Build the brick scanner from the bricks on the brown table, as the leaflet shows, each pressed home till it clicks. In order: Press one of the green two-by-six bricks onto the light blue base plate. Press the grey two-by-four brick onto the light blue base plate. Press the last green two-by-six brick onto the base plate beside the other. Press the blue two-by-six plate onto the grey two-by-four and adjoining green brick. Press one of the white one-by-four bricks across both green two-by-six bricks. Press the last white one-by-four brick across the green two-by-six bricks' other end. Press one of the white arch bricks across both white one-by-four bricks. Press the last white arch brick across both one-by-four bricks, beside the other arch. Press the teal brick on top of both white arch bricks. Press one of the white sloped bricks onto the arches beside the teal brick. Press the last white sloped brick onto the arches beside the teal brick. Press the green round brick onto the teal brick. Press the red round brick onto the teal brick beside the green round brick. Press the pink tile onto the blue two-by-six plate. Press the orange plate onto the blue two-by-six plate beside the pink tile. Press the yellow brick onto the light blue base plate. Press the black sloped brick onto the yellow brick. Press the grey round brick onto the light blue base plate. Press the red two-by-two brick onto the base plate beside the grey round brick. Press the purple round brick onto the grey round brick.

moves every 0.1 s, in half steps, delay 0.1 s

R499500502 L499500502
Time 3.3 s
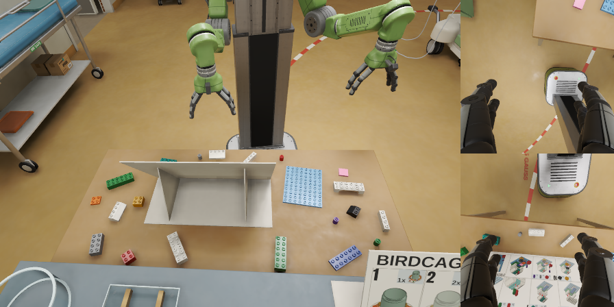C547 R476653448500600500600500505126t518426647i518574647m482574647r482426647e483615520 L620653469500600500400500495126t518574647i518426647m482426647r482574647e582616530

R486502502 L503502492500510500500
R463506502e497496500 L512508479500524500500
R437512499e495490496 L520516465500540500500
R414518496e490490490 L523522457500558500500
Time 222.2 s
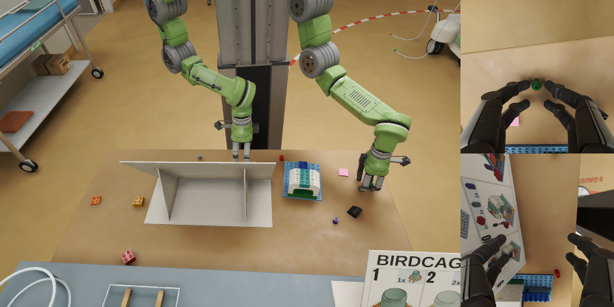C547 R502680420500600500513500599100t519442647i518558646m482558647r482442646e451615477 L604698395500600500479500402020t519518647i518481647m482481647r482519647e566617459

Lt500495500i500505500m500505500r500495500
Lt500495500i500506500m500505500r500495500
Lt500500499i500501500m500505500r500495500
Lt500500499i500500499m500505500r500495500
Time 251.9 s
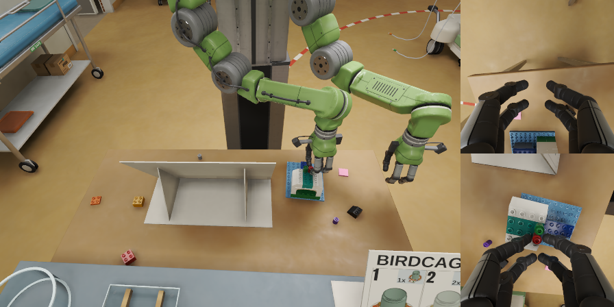C547 R560677398500600500492500600018t518483647i518517646m482509647r482490647e496612440 L619679389500600500482500402028t519522646i518478646m482478646r482521646e572613451

R497498500t500499500i500502500
R497496500t500501500i500499500
R499494502i500498500
R498490503
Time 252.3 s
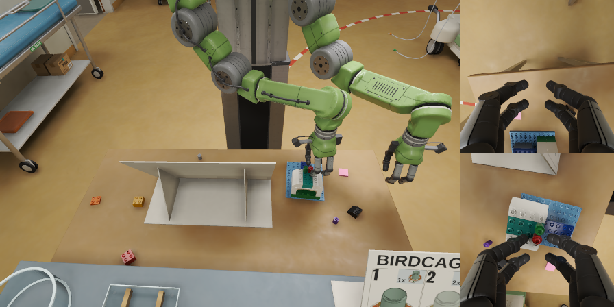C547 R560677398500600500492500600029t518478647i518523646m482521647r482479647e496612440 L619679389500600500482500402028t519522646i518478646m482478646r482521646e572613451

R496476502
R490460503
R469450507
R446450514
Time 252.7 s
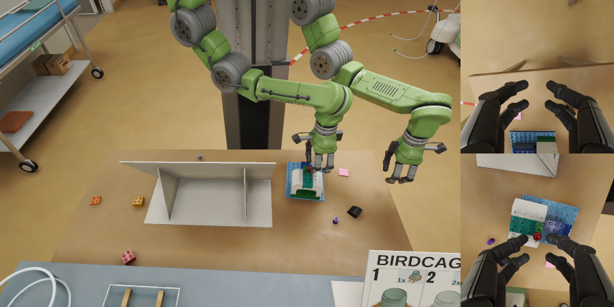C547 R560672398500600500492500600028t518478647i518522646m482522647r482478647e495612441 L619679389500600500482500402028t519522646i518478646m482478646r482521646e572613451

R418454520
R402460522
R395468524
R400474524
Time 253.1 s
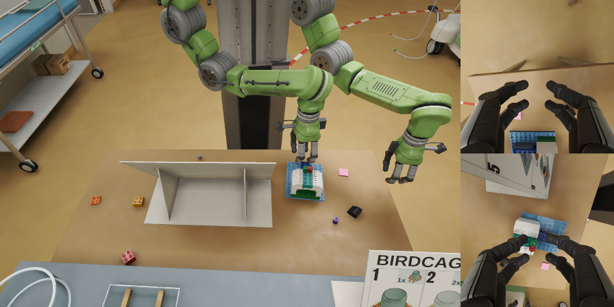C547 R545662401501600500492500600028t518478647i518522646m482522647r482478647e483614447 L618679389500600500482500402028t519522646i518478646m482478646r482521646e572613451

R414480522
R431488517
R451500510
R468508508
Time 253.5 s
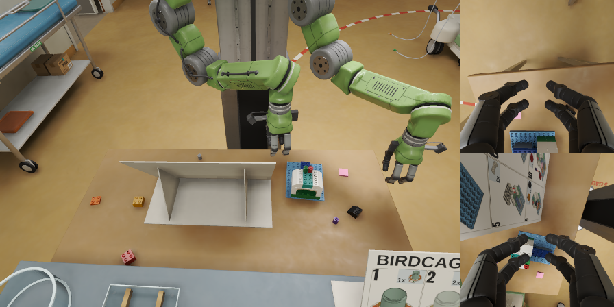C547 R527658405501600500492500600028t518478647i518522646m482522647r482478647e471614455 L618679389500600500482500402028t519522646i518478646m482478646r482521646e572613451

R485508506
hold
hold
hold
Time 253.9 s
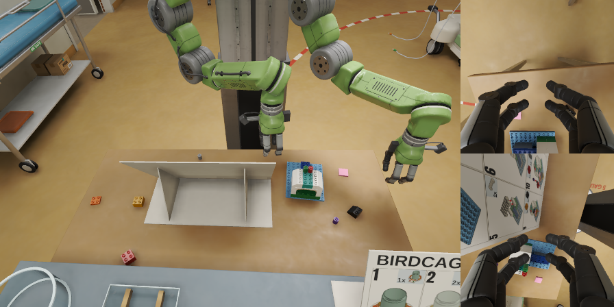C547 R523659406500600500492500600028t518478647i518522646m482522647r482478647e468614458 L618679389500600500482500402028t519522646i518478646m482478646r482521646e572613451

B497497501
B489490504
B478479509
B468469514
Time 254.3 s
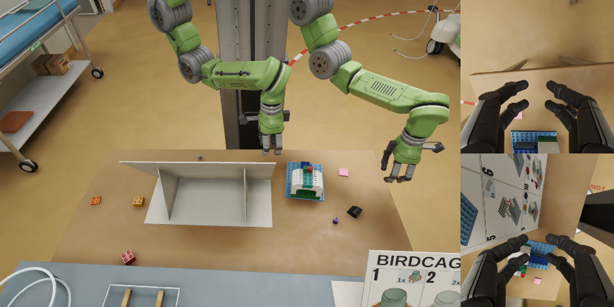C547 R522660408500600501492499600028t518478647i518522646m482522647r482478647e467614459 L617680392500600500482500402028t519522646i518478646m482478646r482521646e571613453

R489496511 B461462516
B457460517
R496498502 B459461516
B465467514
